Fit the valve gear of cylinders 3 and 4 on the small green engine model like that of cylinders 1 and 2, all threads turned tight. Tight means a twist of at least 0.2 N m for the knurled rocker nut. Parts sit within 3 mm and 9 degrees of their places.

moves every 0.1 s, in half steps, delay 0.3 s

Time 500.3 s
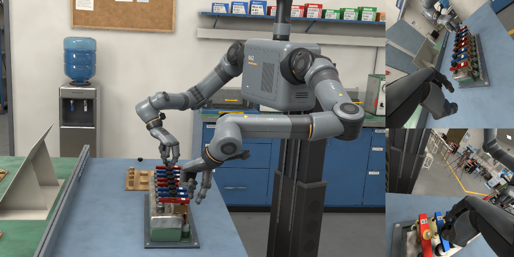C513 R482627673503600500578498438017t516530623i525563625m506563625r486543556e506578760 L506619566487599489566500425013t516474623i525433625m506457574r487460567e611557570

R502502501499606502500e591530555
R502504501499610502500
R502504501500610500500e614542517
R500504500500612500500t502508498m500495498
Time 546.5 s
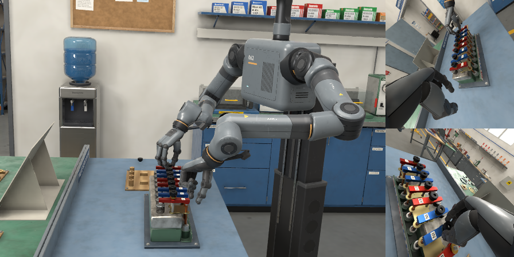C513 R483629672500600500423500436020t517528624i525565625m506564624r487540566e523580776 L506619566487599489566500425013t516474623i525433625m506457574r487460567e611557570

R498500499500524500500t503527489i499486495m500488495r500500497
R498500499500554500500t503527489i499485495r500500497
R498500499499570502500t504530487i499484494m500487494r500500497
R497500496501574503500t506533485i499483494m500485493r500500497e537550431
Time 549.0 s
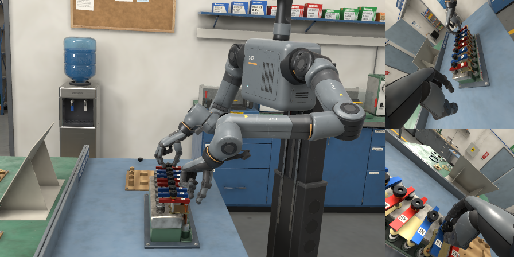C513 R482628672500600501402500482024t511526623i525566624m506568624r486542557e532591763 L506619566487599489566500425013t516474623i525433625m506457574r487460567e611557570

R500500500498440499500
Rt502500500i500501500r500500503
R500498500t502501501r500500504
Rt502501501r500500504
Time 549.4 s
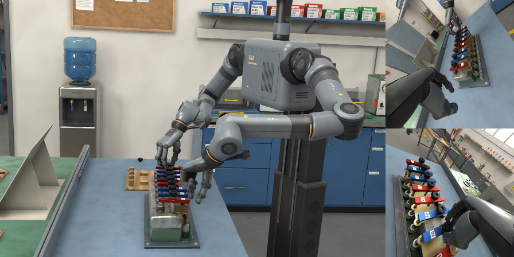C513 R482629672500600501434501425025t514525623i525566624m506567624r487541561e520576778 L506619566487599489566500425013t516474623i525433625m506457574r487460567e611557570

Ri500501501r500500503
Rt501500500m500501500
R502502501
Rr500500501
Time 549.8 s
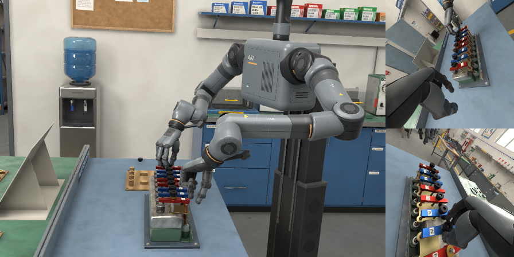C513 R482629672500600500442500418025t516526623i525567624m506567624r487540564e518573780 L506619566487599489566500425013t516474623i525433625m506457574r487460567e611557570

R502500501
hold
hold
Rt500501500i500497499m500499500
Rt500505500i499494499m500496500
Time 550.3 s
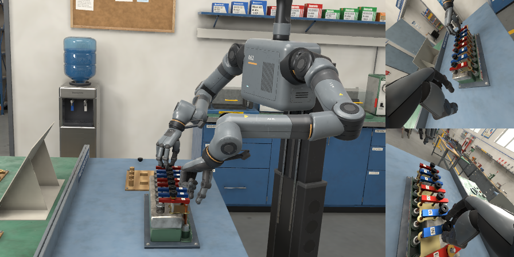C513 R483629672500600500442500418026t516526623i525568625m506568624r487540567e518573780 L506619566487599489566500425013t516474623i525433625m506457574r487460567e611557570

hold
Ri500501500m500496500
Rt500499500m500496500
Rt501504499i500498499m500499499
Rt502519494i499490497m500492496r500500498
Rt503526491i499486496m500489495r500500497
Rm500489495
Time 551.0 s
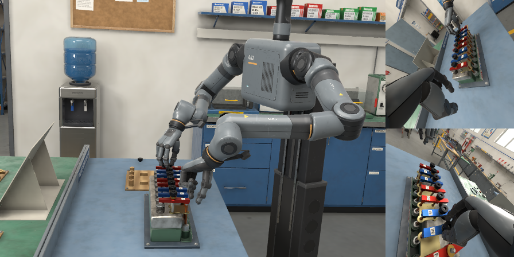C513 R483629672500600500442500418017t517530623i525564624m506564624r487540566e518573780 L506619566487599489566500425013t516474623i525433625m506457574r487460567e611557570

R500500500500524500500t503526490i499486496m500488495r500500497
R501500498500554500500r500500497e540550473
R501500498500570500500t504528489m500487495
R500500500502574501500t507531486i499485494m500485493r500500497
R498500499502576501500t510534485i499485494m500483492
R497500501502576501500t513533485r500500497e538548429
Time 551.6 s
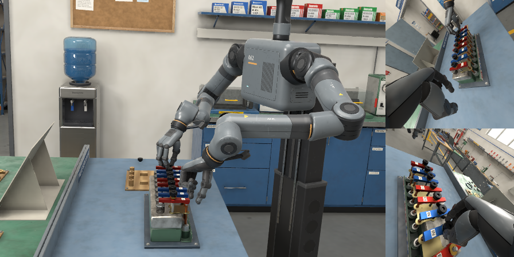C513 R483629672501600500428500431015t514531623i525563624m506563624r487540562e522578777 L506619566487599489566500425013t516474623i525433625m506457574r487460567e611557570

R499500502500574500500t516532486i499486495m500484493r500501497
R500500500500572500500t516530487i499486495m500486493
R500500500502550501500
Rt516528488i499486495m500489495r500501499
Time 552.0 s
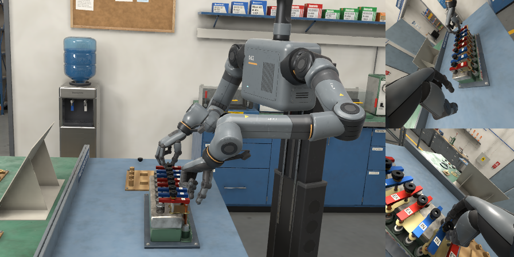C513 R483629672500600500402501480014t508532622i525562624m506563624r487540559e532591764 L506619566487599489566500425013t516474623i525433625m506457574r487460567e611557570

Rt516527489m500490496
R500498496500500500500r500501499
R501498494t512523492i499487496m500493497
Rt505510497i499494498m500498499
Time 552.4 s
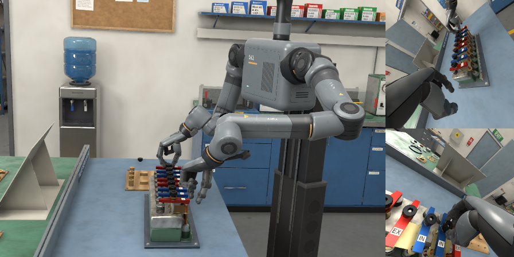C513 R482629673500600500401500516013t510533622i525563624m506561623r487542557e537596753 L506619566487599489566500425013t516474623i525433625m506457574r487460567e611557570

Rt499500500i500499500m500502500r500500501
Rt499499500i500501500m500502500
Rt500498500i500501500m500502500 L501500498
Rt501498500i500502500m500502500
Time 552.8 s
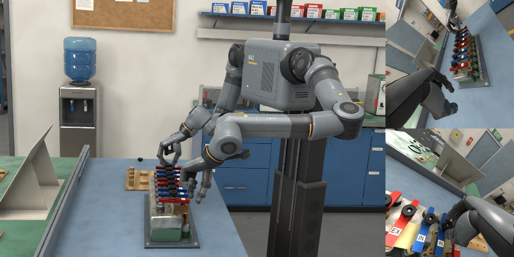C513 R483629673500600501401500516013t511533622i525564625m506560623r486543556e537596753 L506619566487599489566500425013t516474623i525433625m506457574r487460567e611557570

Rt501497500i500503500m500503500 L500500500
Rt501497500
R500500500500496500500t501498500i500501500
R500500500500468500500t501500500i500499500e481486538
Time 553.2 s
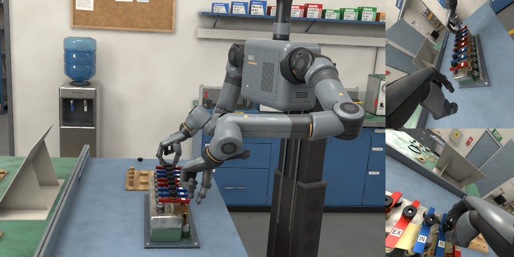C513 R483629672500600501401500516019t509530622i525566625m506564623r486543557e537596752 L506619566487599489566500425013t516474623i525433625m506457574r487460567e611557570

R501500503500432500500i500498500
R500498504500414500500
R500498504499408497500
R501498503499408497500t501498500r500499502e444428581
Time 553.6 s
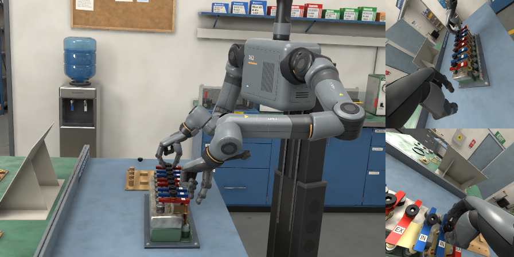C513 R483629672500600501400500506023t510527622i525568625m506566623r486543557e535595755 L506619566487599489566500425013t516474623i525433625m506457574r487460567e611557570

R499498502498408499500t503498501i500501500m500500501r500499505
R500500500500408500500t503498501r500499505
R500502500500410500500r500499504
R499500502498440499500t502500500m500501500r500499503
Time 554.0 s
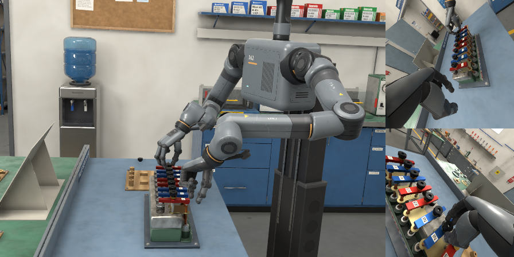C513 R483628672500600501418501443022t511528622i525567625m506566623r487542557e526583774 L506619566487599489566500425013t516474623i525433625m506457574r487460567e611557570

R496498503498476499500
R500498500t502500500m500501500r500500502
Rr500500502
Rr500500502
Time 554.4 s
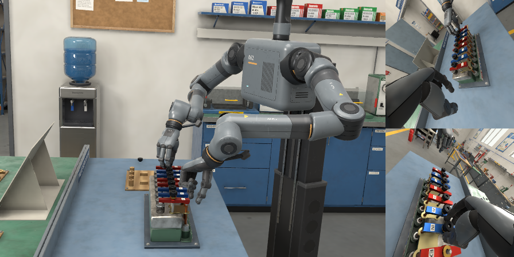C513 R483629673499600501464501407025t514526623i525567625m506566624r487541563e512566781 L506619566488599489566500425013t516474623i525433625m506457574r487460567e611557570

Rt501500500
Rt501504500i500495500m500497500r500500501
Rm500496500
Ri500495500
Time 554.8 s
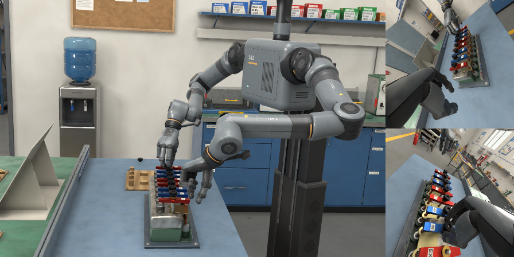C513 R483629673499600501466500406025t516526623i525567625m506567624r487540566e511565782 L506619566487599489566500425013t516474623i525433625m506457574r487460567e611557570

Rt500499500i500500499m500496500
Rt501510497i499493498m500496498r500500499
Rt503525491i499486495m500489495r500500497
Rt504532487i499482494m500486493
Rt503526490i499485495m500489495r500500497
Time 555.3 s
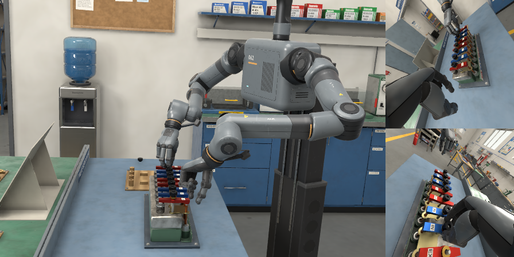C513 R483629672499600501466500406020t516528623i525565625m506564625r487540566e511565782 L506619566487599489566500425013t516474623i525433625m506457574r487460567e611557570

R500500500500510500500t504525491r500500497
R501500498500534500500t505525490m500488495
R503500499500554500500t506529488i499483494m500487494r500500497
R503500499500562500500t506533485i499482493m500485493r500500497
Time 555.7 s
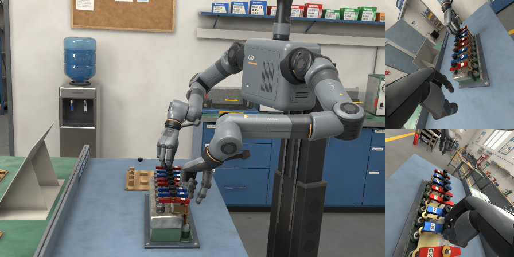C513 R483629673499600501465500406016t515531622i525563624m506563624r487540563e511565782 L506619566487599489566500425013t516474623i525433625m506457574r487460567e611557570

R501500498500562500500t507535484i498481493m500483492e549560469
R501500498500564500500r500501498
R498500499500564500500t511534485i499484494r500501498
R497500501502562501500t514532486i499486495m500483492
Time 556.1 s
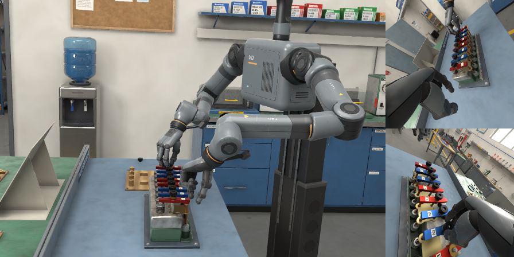C513 R483629672500600500432500427015t512531622i525562624m506564624r487541559e520576779 L506619566487599489566500425013t516474623i525433625m506457574r487460567e611557570

R499500502502554501500t516531488i499489496m500484493r500501499e525534454
R499500502500530500500t517529488i499490496m500485493
R500500504500510500500t516528489r500501499
Rt517527490i499491497m500485494
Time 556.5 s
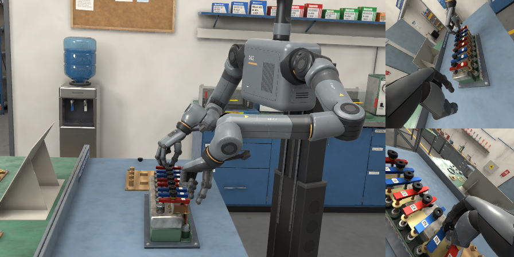C513 R483629671500600500407500464014t508531622i525559624m506564624r487542557e530587769 L506619566487599489566500425013t516474623i525433625m506457574r487460567e611557570

R497500505t509526490m500484493
Rt501514495i500495498m500490496
Rt495498501i500501500m500499500
Rt491491502i500503500m500502500
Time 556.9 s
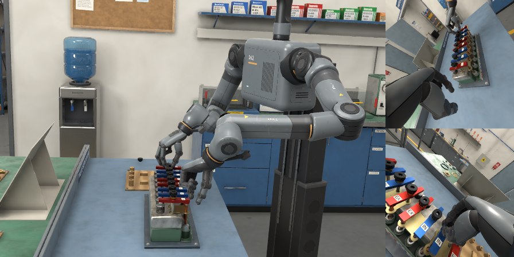C513 R483629671500600500404500472009t523536622i525558623m506565624r486543556e531589766 L506619566487599489566500425013t516474623i525433625m506457574r487460567e611557570

Rt491491501i500503500m500502500
Rt494491501i500503500m500502500
Rt495495500i500503500m500502500
Rt497497500i500503500m500503500
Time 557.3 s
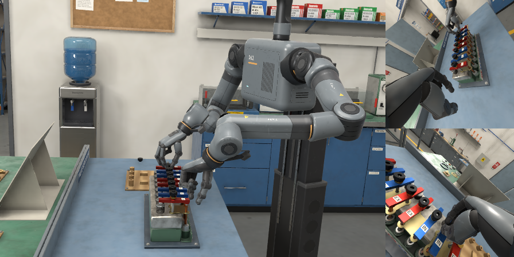C513 R483628671500600500404500473011t524535622i525559623m506566624r486543556e531590765 L506619565487599489566500425013t516474623i525433625m506457574r487460567e611557570

Rt498498500m500502500
R501500503500488500500i500501500m500499500
R502498501500460500500
R501498503500436500500m500498500 L503500499
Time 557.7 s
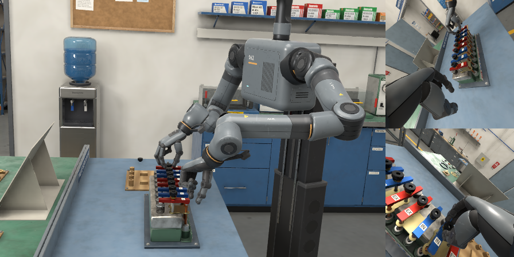C513 R483629672500600500404500473023t517528622i525564624m506569624r486543556e531589766 L506619566487599489566500425013t516474623i525433625m506457574r487460567e611557570

R501500503500428500500i500499500
R499500502500438500500
R499500502498466499500i500498500
R500500500
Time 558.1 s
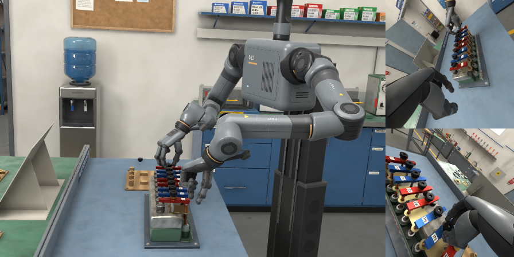C513 R483629672500600501418500443023t516527622i525565624m506568624r486543556e527584772 L506619566487599489566500425013t516474623i525433625m506457574r487460567e611557570

Ri500498500 L500500500
Ri500498500
R501500503i500498500
Rt500499501i500501500m500499500r500498508
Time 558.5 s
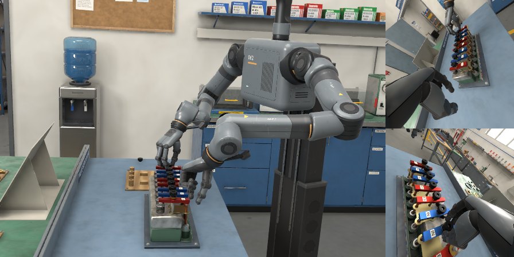C513 R482629672500600500432500427023t516527622i525565624m506568624r486543556e522577778 L506619566488599489566500425013t516474623i525433625m506457574r487460567e611557570

Rt500504501m500495500r500498511
Rt500503501i500501500
Rt500504500i500501500m500495500
Rt501503499i500499500m500499499r500500501
